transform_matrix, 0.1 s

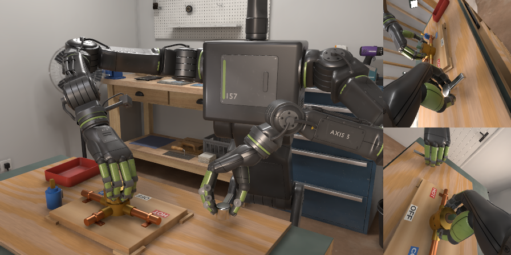R 510 -168 79, 1 -1 -100, 38 93 0, 49, tips 14 15 124, 21 79 125, 4 79 125, -13 71 121, -28 81 109. L 454 51 52, 33 3 -94, -10 100 0, 25, tips 16 -28 124, 21 -68 125, 4 -67 126, -12 -63 122, -28 -65 109. Base. Camera 1094 258 405, -89 -39 -26, -40 92 -1
right matrix: -0.926 0.378 0.014 0.510 0.378 0.926 -0.008 -0.168 -0.016 -0.002 -1.000 0.079; gripper: 0.049; thumb: 0.014 0.015 0.124; index: 0.021 0.079 0.125; middle: 0.004 0.079 0.125; ring: -0.013 0.071 0.121; little: -0.028 0.081 0.109
left matrix: -0.939 -0.096 0.331 0.454 -0.091 0.995 0.032 0.051 -0.332 0.000 -0.943 0.052; gripper: 0.025; thumb: 0.016 -0.028 0.124; index: 0.021 -0.068 0.125; middle: 0.004 -0.067 0.126; ring: -0.012 -0.063 0.122; little: -0.028 -0.065 0.109
base: 0.000 0.000 0.000

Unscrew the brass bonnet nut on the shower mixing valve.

right matrix: -1.000 0.028 0.006 0.509 0.028 1.000 -0.003 -0.171 -0.006 -0.003 -1.000 0.079; gripper: 0.034; thumb: 0.016 0.045 0.116; index: 0.021 0.059 0.122; middle: 0.004 0.067 0.122; ring: -0.013 0.068 0.121; little: -0.028 0.080 0.109
left matrix: -0.939 -0.096 0.331 0.454 -0.090 0.995 0.032 0.051 -0.332 0.000 -0.943 0.052; gripper: 0.010; thumb: 0.018 -0.045 0.119; index: 0.020 -0.056 0.121; middle: 0.005 -0.062 0.124
